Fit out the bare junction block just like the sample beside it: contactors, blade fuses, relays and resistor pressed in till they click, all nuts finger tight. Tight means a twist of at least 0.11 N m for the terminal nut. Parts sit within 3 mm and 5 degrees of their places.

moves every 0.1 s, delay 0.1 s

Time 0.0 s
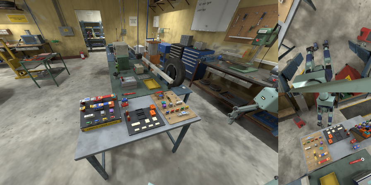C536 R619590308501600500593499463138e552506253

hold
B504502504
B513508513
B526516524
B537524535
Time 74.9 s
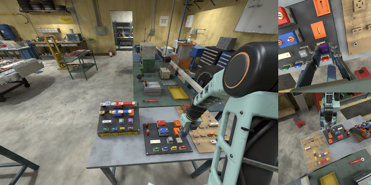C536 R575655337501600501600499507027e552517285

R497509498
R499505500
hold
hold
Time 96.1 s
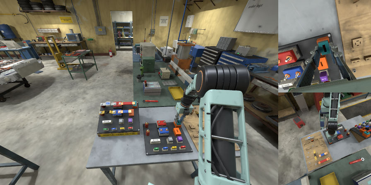C536 R581659368500600501600500507029e554533305

hold
hold
hold
hold
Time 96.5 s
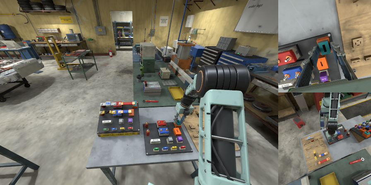C536 R581659368500600501600500507040e554533305

hold
R500488500
R500475500
R500461500
R500451500
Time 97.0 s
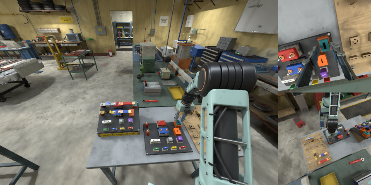C536 R581652368500600501600500507040e553530303

R500447501
R500447501
R500450500
R500455500
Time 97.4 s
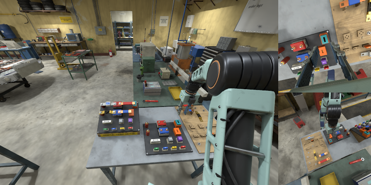C536 R581629368501600501600499507040e551523294

R500467500
R500479501
R500491500
hold
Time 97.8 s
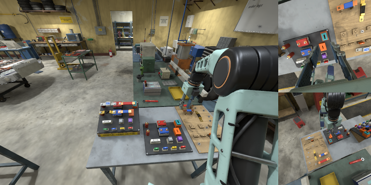C536 R581616368501600501600499507040e550519289

hold
hold
B500499500
B500496502
B501493505
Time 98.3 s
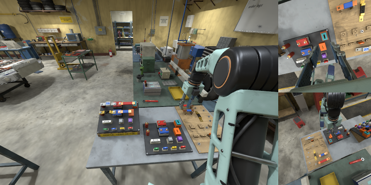C536 R581616368501600501600499507040e550519289

B503490508
B504486510
B505482512
B506479514
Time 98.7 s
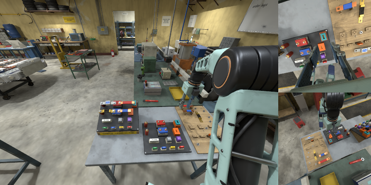C536 R581616368501600501600499507040e550519289

B507476516
B508474518
B508472520
B509469521
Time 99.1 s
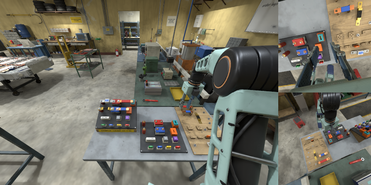C536 R581616368501600501600499507040e549519289

B510467523
B510465524
B510464525
B511462526
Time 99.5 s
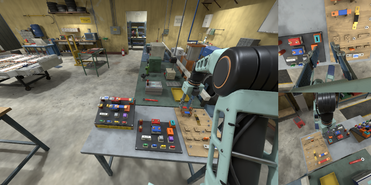C536 R581616368501600501600499507040e551519289

B511462526
B511462526
B511462527
B512462527
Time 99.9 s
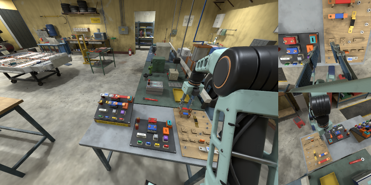C536 R581616368501600501600499507040e551519289

B511463526
B511463525
B510465524
B510466523
